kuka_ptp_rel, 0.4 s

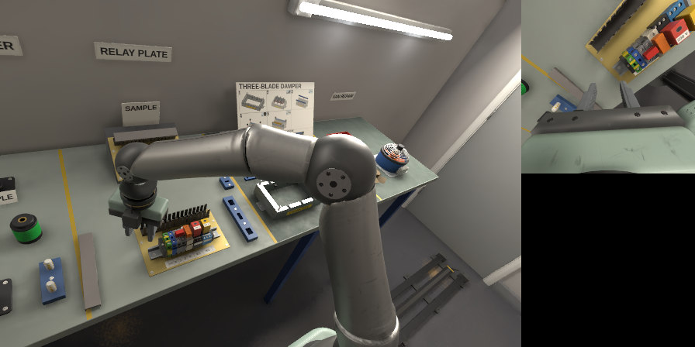R joints -16 30 20 94 -12 58 78, 503 272 102, 0 0 -100, -63 -78 0, 43. Torso joints 475. Camera 95 368 696, 54 -55 -64, -51 -82 26

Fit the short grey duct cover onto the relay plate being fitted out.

PTP_REL {A1 -4.77, A2 10.97, A3 6.25, A4 -12.04, A5 -7.43, A6 3.50, A7 -16.10}
GRIP(47.2)
